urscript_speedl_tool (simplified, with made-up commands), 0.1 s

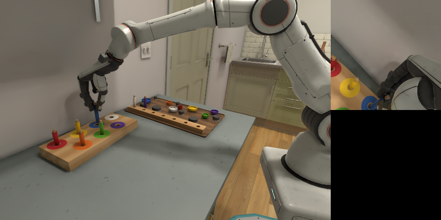R -263 273 666, -2 100 1, -95 -2 32, 4, tips 22 54 177, 34 78 178, 9 80 178, -15 61 79, -31 60 72. Base. Camera 1248, 1 39 92, 100 -3 0

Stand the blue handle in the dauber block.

speedl(in_tool([0.007, 0.013, 0.006, 0.00, 0.00, 0.00]), a=5)
rq_move(255)
set_thumb([0.000, 0.000, 0.000])
set_index([0.000, 0.000, 0.000])
set_middle([0.000, 0.000, 0.000])
set_ring([0.000, 0.000, 0.000])
set_little([0.000, 0.000, 0.000])
set_base([0.000, 0.000, 0.00])
